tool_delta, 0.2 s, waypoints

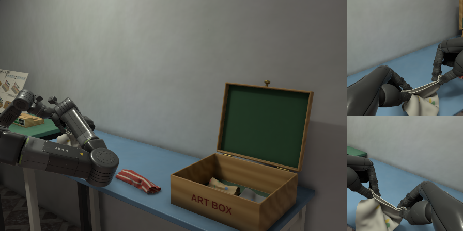R -399 458 1460, -27 90 35, 58 -14 80, 0, tips 13 40 125, 24 50 126, 2 50 126, -10 43 56, -22 42 51. L -471 461 1521, 39 90 -21, -68 14 -72, 0, tips 16 -41 126, 26 -53 126, 2 -47 124, -10 -43 56, -22 -41 51. Base. Camera 615, 0 25 97, 100 1 0

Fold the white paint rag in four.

R492516512500500500500t504525489i496487494m503488493r500500500l501499501 L493484512t501473489i494514494m502508495r499500500l501501501 B500501500
